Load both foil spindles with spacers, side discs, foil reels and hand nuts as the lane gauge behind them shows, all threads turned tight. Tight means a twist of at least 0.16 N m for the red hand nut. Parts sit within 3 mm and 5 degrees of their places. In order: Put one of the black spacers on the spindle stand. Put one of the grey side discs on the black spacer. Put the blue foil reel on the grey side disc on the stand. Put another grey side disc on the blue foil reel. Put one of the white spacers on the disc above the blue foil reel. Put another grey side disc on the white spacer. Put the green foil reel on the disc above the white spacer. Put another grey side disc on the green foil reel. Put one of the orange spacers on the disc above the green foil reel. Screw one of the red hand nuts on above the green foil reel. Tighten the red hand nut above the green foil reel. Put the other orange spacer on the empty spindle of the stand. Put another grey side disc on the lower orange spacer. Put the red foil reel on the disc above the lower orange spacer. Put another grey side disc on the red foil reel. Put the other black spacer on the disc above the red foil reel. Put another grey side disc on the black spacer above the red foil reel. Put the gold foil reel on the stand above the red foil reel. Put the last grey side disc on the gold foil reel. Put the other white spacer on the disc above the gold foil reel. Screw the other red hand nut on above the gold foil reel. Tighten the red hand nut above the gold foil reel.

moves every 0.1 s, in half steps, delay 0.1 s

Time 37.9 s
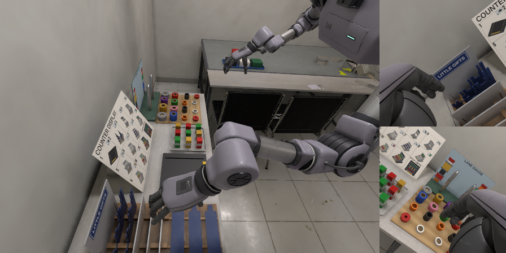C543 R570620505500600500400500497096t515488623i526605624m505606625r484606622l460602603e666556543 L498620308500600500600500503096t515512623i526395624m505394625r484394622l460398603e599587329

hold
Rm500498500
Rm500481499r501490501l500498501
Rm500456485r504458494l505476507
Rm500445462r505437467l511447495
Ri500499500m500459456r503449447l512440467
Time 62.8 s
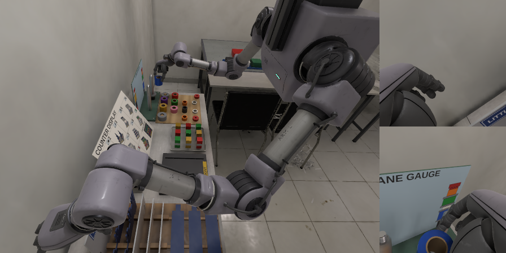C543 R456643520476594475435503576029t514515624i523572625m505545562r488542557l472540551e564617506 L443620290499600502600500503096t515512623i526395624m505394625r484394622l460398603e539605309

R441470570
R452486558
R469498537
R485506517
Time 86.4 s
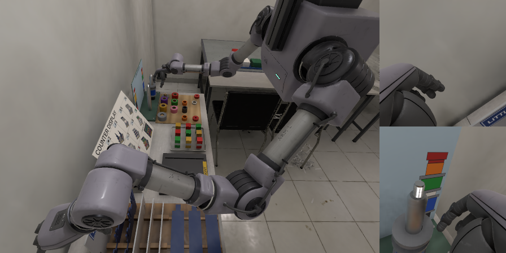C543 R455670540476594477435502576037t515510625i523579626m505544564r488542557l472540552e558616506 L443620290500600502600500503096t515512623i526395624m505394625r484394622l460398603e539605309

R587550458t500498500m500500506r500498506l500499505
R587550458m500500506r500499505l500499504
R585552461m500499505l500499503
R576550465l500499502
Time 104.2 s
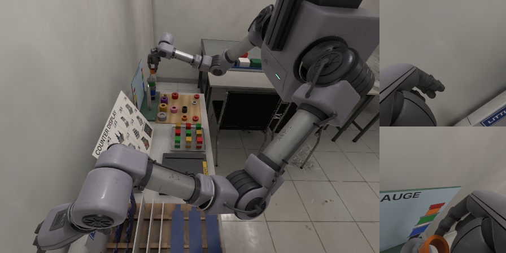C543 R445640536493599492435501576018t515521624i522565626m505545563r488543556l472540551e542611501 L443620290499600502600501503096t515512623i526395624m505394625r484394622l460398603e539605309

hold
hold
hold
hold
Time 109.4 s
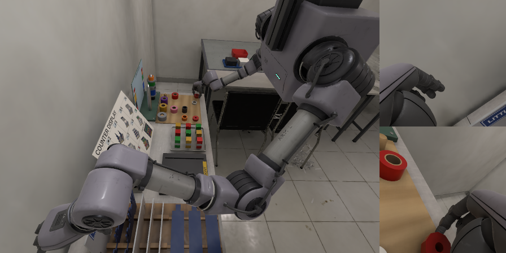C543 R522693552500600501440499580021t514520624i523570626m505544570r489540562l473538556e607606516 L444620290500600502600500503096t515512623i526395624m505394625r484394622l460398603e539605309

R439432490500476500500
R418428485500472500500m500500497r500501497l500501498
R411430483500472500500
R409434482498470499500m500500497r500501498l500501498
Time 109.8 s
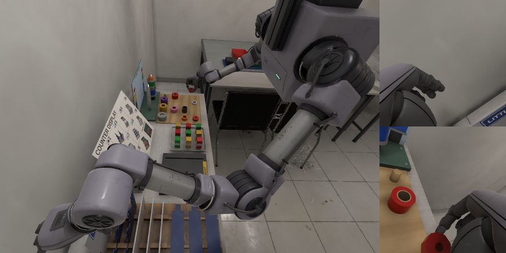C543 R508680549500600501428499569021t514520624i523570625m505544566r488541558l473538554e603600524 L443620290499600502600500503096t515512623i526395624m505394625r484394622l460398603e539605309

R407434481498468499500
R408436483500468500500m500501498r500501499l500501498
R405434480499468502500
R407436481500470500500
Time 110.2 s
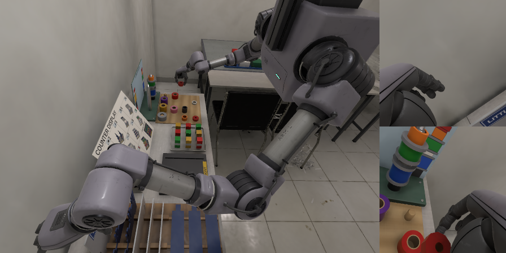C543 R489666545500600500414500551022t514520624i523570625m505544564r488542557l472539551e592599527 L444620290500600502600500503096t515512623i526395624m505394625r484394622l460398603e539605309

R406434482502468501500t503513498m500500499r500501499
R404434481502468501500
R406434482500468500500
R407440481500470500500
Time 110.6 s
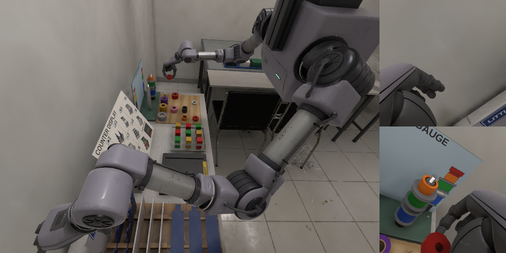C543 R469652542500600500405499530022t515520624i523570625m505545563r488543556l472540551e577603525 L443620290499600502600500503096t515512623i526395624m505394625r484394622l460398603e539605309

R404446481500470500500
R407462481500468500500
R411476483502468501500
R430490485502472501500
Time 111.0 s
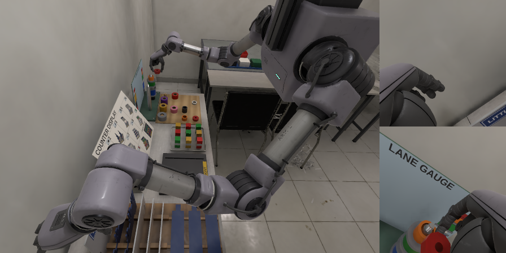C543 R450643538500600499400500507022t515520624i523570625m505545563r488543556l472540551e555605517 L443620290499600502600500503096t515512623i526395624m505394625r484394622l460398603e539605309

R453500489502480501500
R477504496502490501500
hold
R499500502500500500500
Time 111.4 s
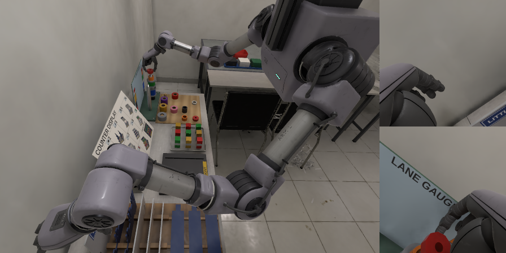C543 R441642536499600500400499495022t515520624i523570625m505545563r488543556l472540551e541603511 L443620290499600502600500503096t515512623i526395624m505394625r484394622l460398603e539605309

R502500501
hold
R503504499
R504508498
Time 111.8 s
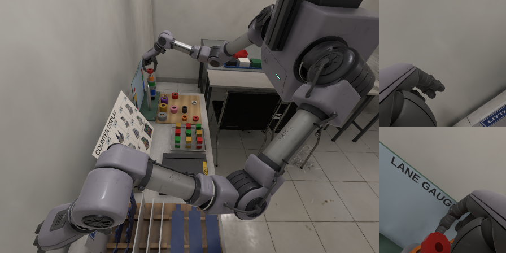C543 R441642536500600500400500495022t515520624i523570625m505545563r488543556l472540551e540603511 L443620290499600502600500503096t515512623i526395624m505394625r484394622l460398603e539605309

R504512498
R501512498
R500510500
R500506500
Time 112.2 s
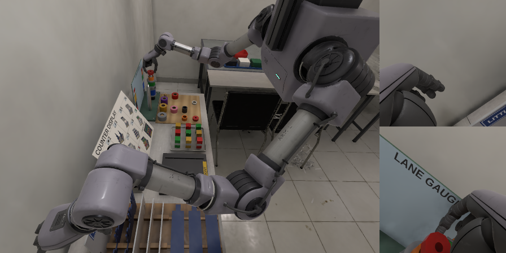C543 R441645535500600500400500495022t515520624i523570625m505545563r488543556l472540551e541604510 L444620290499600502600500503096t515512623i526395624m505394625r484394622l460398603e539605309

hold
R500502500
hold
hold
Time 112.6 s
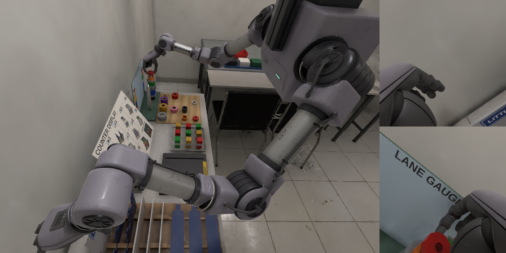C543 R441645535500600500400500495022t515520624i523570625m505545563r488543556l472540551e541604510 L443620290499600502600500503096t515512623i526395624m505394625r484394622l460398603e539605309

R498502499
R498506499500508500500
R500506500500546500500
R502504501500588500500
R502502501500612500500
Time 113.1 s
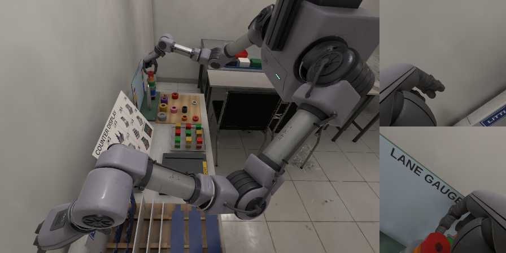C543 R441646535500600500400500507022t515520624i522570625m505545563r488543556l472540551e542606508 L443620290499600502600500503096t515512623i526395624m505394625r484394622l460398603e539605309

R502502501500616500500
R503502499502616501500
R503502499503620499500
R501502498501620498500
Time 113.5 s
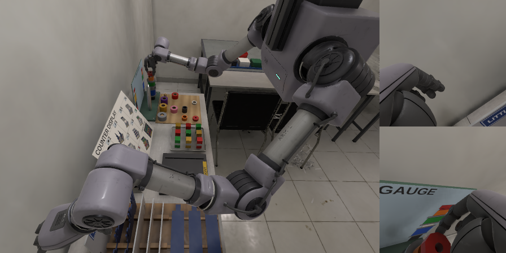C543 R442646536499600499436500577022t514520624i522569625m505545563r488543556l472540551e536611494 L444620290500600502600500503096t515512623i526395624m505394625r484394622l460398603e539605309

R502500497501610498500
R502500497504570498500
R501500498504528498500
hold
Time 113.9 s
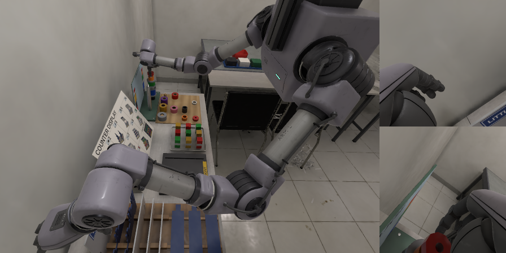C543 R442646535499600500503500600022t513520624i523570625m505545563r488543556l472540551e520602483 L443620290499600502600501503096t515512623i526395624m505394625r484394622l460398603e539605309

hold
R498500496t502510498i499491498
R497500494500498500500t501503500i500497500
R514502487500484500500t500499500i500500499
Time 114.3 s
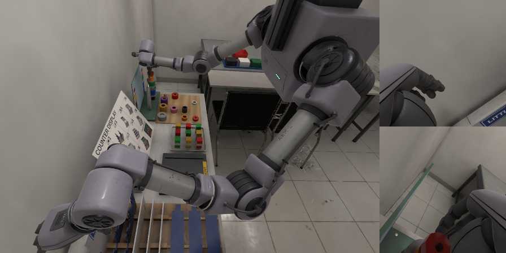C543 R442646535500600501505499600022t514520624i523570625m505545563r488543556l472540551e519601483 L444620290499600502600500503096t515512623i526395624m505394625r484394622l460398603e539605309

R535504483500468500500i500500499
R551506472498460499500t500497500i500498499
R551504460498460499500
R531502451498460499500t500496500i499494500
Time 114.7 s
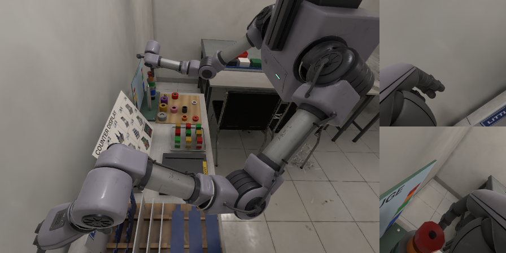C543 R448646532500600501488499599027t514519624i523579626m505545563r488543556l472540551e529611485 L443620290500600503600500503096t515512623i526395624m505394625r484394622l460398603e539605309

R507502448497458501500t500494500i500498500m500499503r500499503l500499502
R481500461499458502500t501491500i501506500m500499506r500499505l500499504
R466500478500458500500i501511500r500499505l500499505
R460500502500458500500i501513500m500500506r500499506l500499505
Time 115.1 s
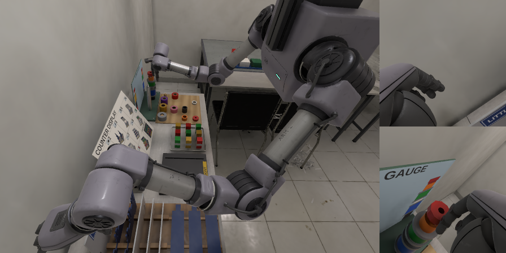C543 R451647523500600501460499592030t514513624i523574625m505544565r488542558l473539553e539617484 L444620289500600502600500503096t515512623i526395624m505394625r484394622l460398603e539605308

R463500524500460500500i501513500m500500506r500499505l500499504
R476500549500458500500i501512499r500499504l500499503
R494500561500458500500i501509499m500500503
R516500560500460500500i500499500l500500501
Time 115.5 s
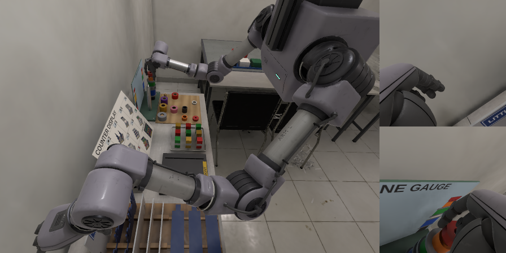C543 R444647526500600501435499576041t515509624i524587625m505543573r489541565l473538558e538615489 L443620289499600502600500503096t515512623i526395624m505394625r484394622l460398603e539605309

R533500551500460500500i499495501
R545500538499460502500
R552502521499460502500i499495500
R549502496500460500500
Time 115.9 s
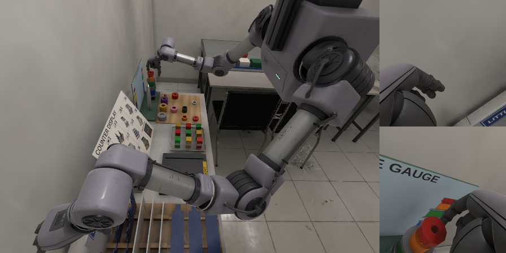C543 R449647537500600501416499554042t515509624i524588626m505543574r489540566l473538559e548613504 L443620290499600502600500503096t515512623i526395624m505394625r484394622l460398603e539605309

R536502477498460499500i499493500
R515502462497458501500i499492500
R492504454497456501500
R469502466498458499500
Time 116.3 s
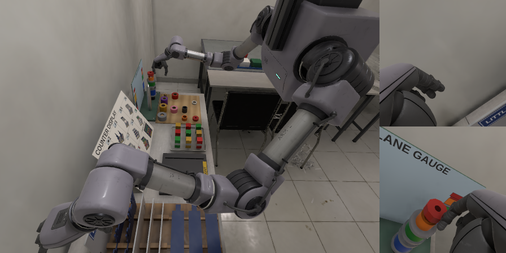C543 R457647535499600501404499529037t515509624i523578625m505543574r489540566l473538559e560610514 L444621290500600503600500503096t515512623i526395624m505394625r484394622l460398603e539605309

R455502486498460499500i501508501
R450500510500466500500i501511501
R454500531500476500500i501513501
R469498549501488498500i501511500
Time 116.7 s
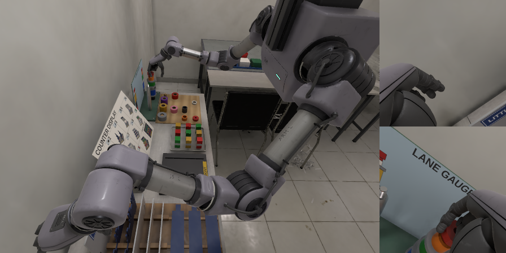C543 R450647531499600500400499501036t515509624i523577626m505543574r489540566l473538559e552608513 L444620289500600502600500503096t515512623i526395624m505394625r484394622l460398603e539605308

R489498558501496498500
R516500549
R537502536i500498500
R550502510i499496500
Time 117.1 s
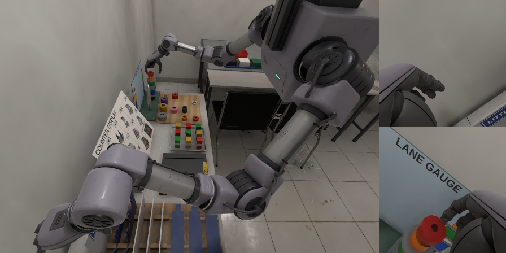C543 R447647541500600500400500495043t515509624i524591625m505543574r489540566l473538559e547603515 L443620290499600502600501503096t515512623i526395624m505394625r484394622l460398603e539605309

R551504484i499492500
R536504454i499490500
R512506431i499491500
R482506436
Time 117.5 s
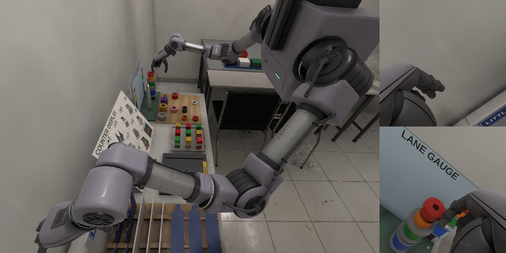C543 R456647541500600501400500496038t515509624i524581625m505543574r489540566l473538559e559603521 L443621291500600503600500503096t515512623i526395624m505394625r484394622l460398603e539605309

R459506460
R446502489i501511501
R446502517i501516502
R465498544i501516501
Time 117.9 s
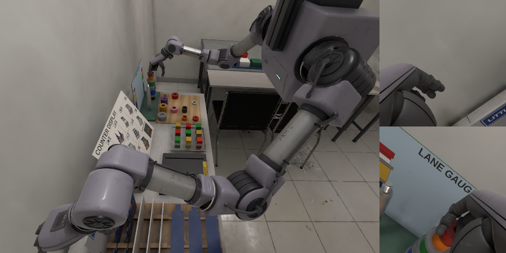C543 R450648531500600499400499494034t515509624i523573625m505543574r489540566l473538559e552607514 L444620289500600502600500503096t515512623i526395624m505394625r484394622l460398603e539605308

R489498558i501509500
R517500550i500503500
R536502533i500499500
R548502509i499496500
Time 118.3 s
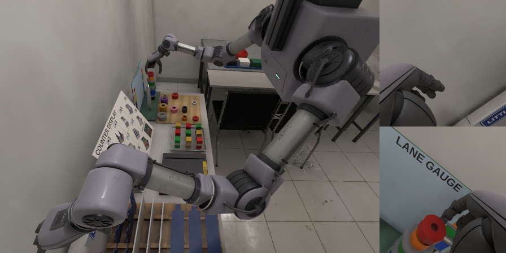C543 R447648541500600500400500495044t515509624i525592626m505543574r489540566l473538559e547603515 L443620290499600502600500503096t515512623i526395624m505394625r484394622l460398603e539605309

R548502484i499492500
R533504455i499489501
R512504431i499490500
R483506434i500499500
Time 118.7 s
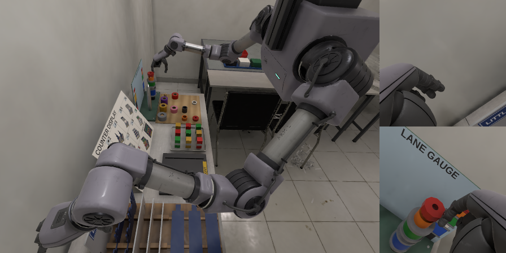C543 R456647542500600501400500497039t515509624i524582626m505543574r489540566l473538559e558603521 L443621291500600503600500503096t515512623i526395624m505394625r484394622l460398603e539605309

R459506455i500506500
R447502488i501511501
R446502517500500500500i501517501
R463498543i501515500
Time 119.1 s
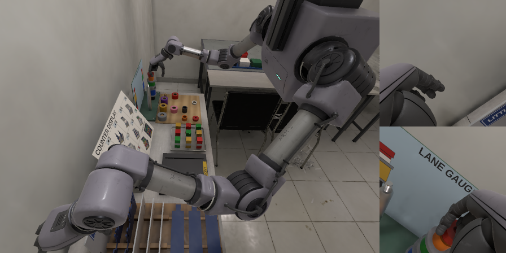C543 R450648531500600499400500494035t515509624i523574625m505543574r489540566l473538559e552607514 L444620289500600502600500503096t515512623i526395624m505394625r484394622l460398603e539605308

R486498559i501509500
R517500550i500503500
R536502533i500499500
R548502509i499494500
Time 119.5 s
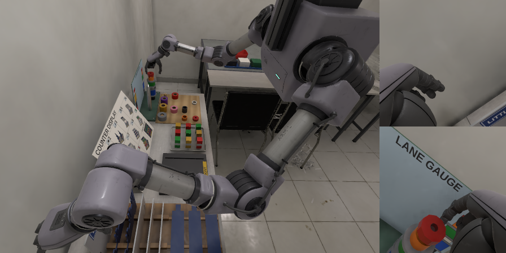C543 R447648541500600500400499495043t515509624i525591625m505543574r489540566l473538559e547604515 L443620290499600502600500503096t515512623i526395624m505394625r484394622l460398603e539605309

R548502484i499490500
R535502456i499488501
R512504431i499490500
R482506436
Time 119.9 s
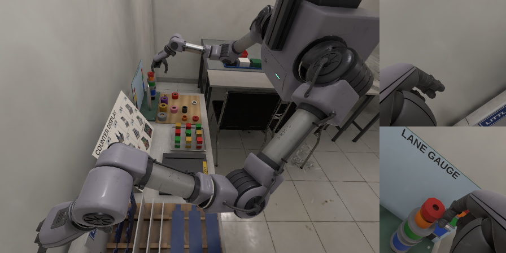C543 R456647541500600501400500497038t515509624i524581625m505543574r489540566l473538559e559603521 L444621291500600503600500503096t515512623i526395624m505394625r484394622l460398603e539605309

R461506456i500505500
R458502478i501510501
R465502493i501516502
R461500503i501513501
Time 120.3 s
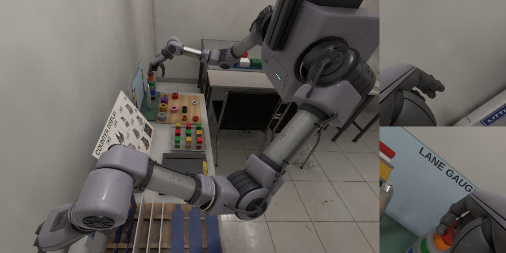C543 R451648531499600500400499495035t515509624i523575625m505543574r489540566l473538559e554608514 L444620289500600502600500503096t515512623i526395624m505394625r484394622l460398603e539605308

R455498506i501509500
R459498515i500503500
R473498526i500498500
R490500522i499496500
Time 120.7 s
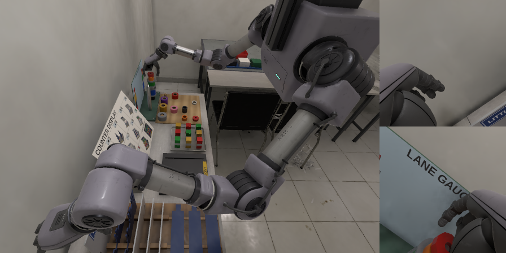C543 R443648533500600500400500495042t515509624i524588626m505543574r489540566l473538559e543606509 L443620290499600502600501503096t515512623i526395624m505394625r484394622l460398603e539605309

R497500510
hold
hold
R511498502
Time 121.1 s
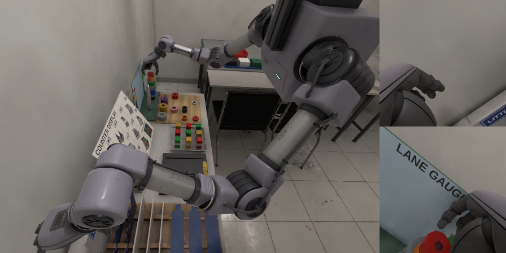C543 R441648536500600500400500495040t515509624i524584626m505543574r489540566l473538559e541605509 L444620290499600502600500503096t515512623i526395624m505394625r484394622l460398603e539605309

R520500505
R524502519
R521502528
R528502535
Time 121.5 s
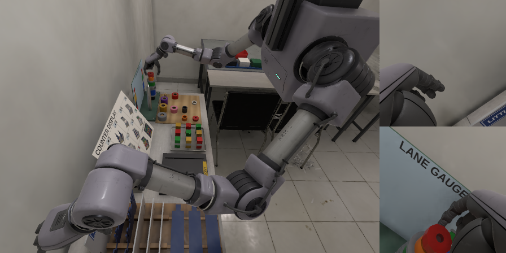C543 R445648537499600500400499495040t515509624i524585626m505543574r489540566l473538559e545605512 L444620290500600502600500503096t515512623i526395624m505394625r484394622l460398603e539605309

R541502533i500497500
R553502512i499494500
R551504484i499490500
R534504453i499490500
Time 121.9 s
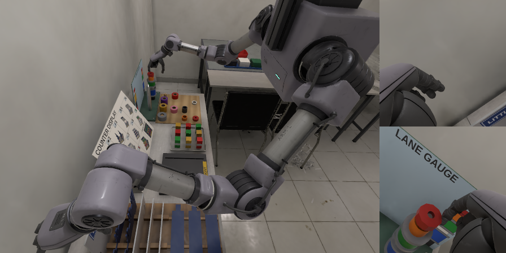C543 R452648544499600501400499496043t515509624i524590625m505543574r489540566l473538559e553603519 L443620290499600503600500503096t515512623i526395624m505394625r484394622l460398603e539605309

R512506435i499495500
R480504442i500502500
R459504460i500507500
R453502482i501512501
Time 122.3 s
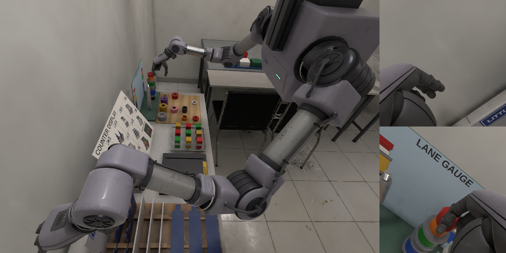C543 R455649534499600500400499495034t515509624i523572625m505543574r489540566l473538559e558606518 L444621290500600502600500503096t515512623i526395624m505394625r484394622l460398603e539605309

R454500503i501517501
R452498518i501514500
R450498522i501509500
R465498517i500502500
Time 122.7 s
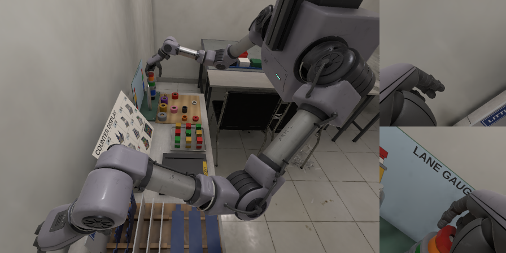C543 R446649533499600500400499495041t515509624i524586625m505543574r489540566l473538559e547607511 L444620289500600502600500503096t515512623i526395624m505394625r484394622l460398603e539605309

R485500510i499496500
R498500508
hold
hold
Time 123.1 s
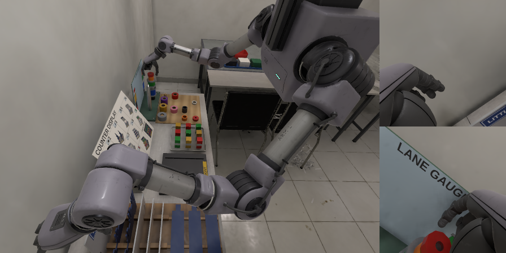C543 R441649536500600500400500495041t515509624i524585625m505543574r489540566l473538559e541605509 L444620290500600502600500503096t515512623i526395624m505394625r484394622l460398603e539605309

hold
R500500500500470500500i500497500
R498498499500446500500t500504500i499494500
R497496501500456500500t500507500i499491500
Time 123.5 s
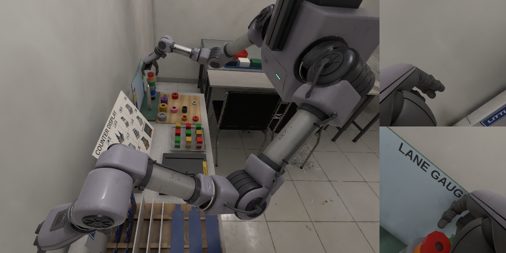C543 R441649535500600500401500488040t515509624i524584625m505543574r489540566l473538559e540604510 L444620289500600502600500503096t515512623i526395624m505394625r484394622l460398603e539605309

Rt500510500i499490500
Rt500509500i499489500
R502500501500500500500t500508500i499489500
R499500502t500496500
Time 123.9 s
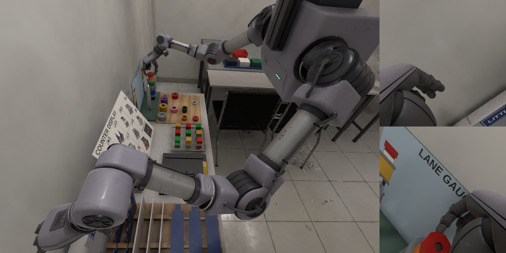C543 R441649535500600500405500469025t515518624i523572625m505543574r489540566l473538559e536600511 L444620290500600502600500503096t515512623i526395624m505394625r484394622l460398603e539605309

Rt501505499i500493498m500500499l500500499
Rt502516497i499485495m500500497r500500497l500500497
R503500502500506500500t502525494i498480492
R503500502500536500500t502519496i499483495m500500497r500500497
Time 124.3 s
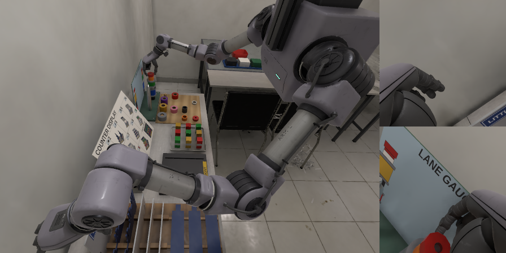C543 R441649535500600500405500468023t515518624i522570625m505543573r489540565l473538558e536600511 L443620289499600502600500503096t515512623i526395624m505394625r484394622l460398603e539605309

R502500504500568500500t502521496i498479494m500500497r500500497l500500498
R503500502500586500500t503522495i498477493m500500497l500500498
R503500502500590500500t503523495i498475492m500500497r500500497l500500498
R503500499500588500500m500500497r500501497l500501498
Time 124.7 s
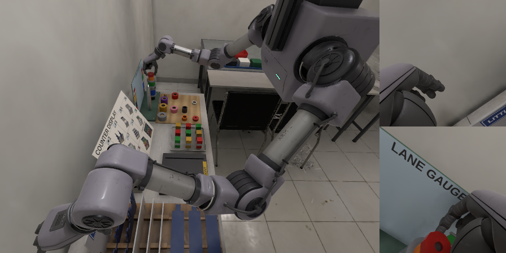C543 R441649536500600500400500509021t513520624i523570626m505544569r489540561l473538555e542607508 L444620289500600502600500503096t515512623i526395624m505394625r484394622l460398603e539605309

R503500499502584501500m500500497l500501498
R503500499502554501500t505523495m500500497r500501498l500501498
R502500501501522498500t508523495m500500497r500501498l500501498
R501500503501504498500
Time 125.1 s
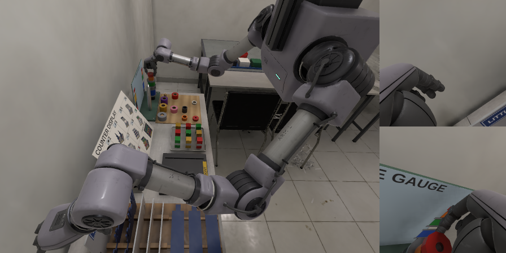C543 R442649535499600500419499559020t509521624i522569625m505544565r488541558l473539553e540612498 L443620289499600502600500503096t515512623i526395624m505394625r484394622l460398603e539605309

Rt510523495m500501499r500501499l500501499
R502500501500506500500
R500500500500536500500
R501500498500562500500t511523494m500501499
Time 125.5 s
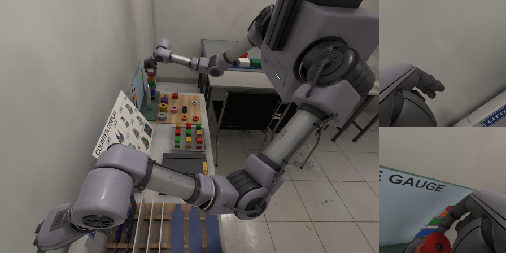C543 R442649536499600500421499561021t510521624i522569625m505544563r488543556l472540551e540612498 L443620290499600502600500503096t515512623i526395624m505394625r484394622l460398603e539605309

R499500495500552500500
hold
R500500500
hold
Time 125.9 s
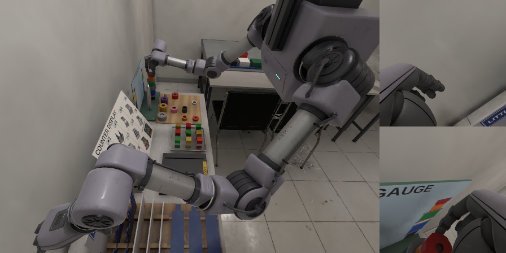C543 R442649536499600500442499581021t510521624i522568625m505545562r488543556l472540551e535611492 L443620290499600502600500503096t515512623i526395624m505394625r484394622l460398603e539605309

Rt510518496i498482494
Rt503506500i499494499
R502500501t500499500i500501500
hold
Rt501500500i500501500
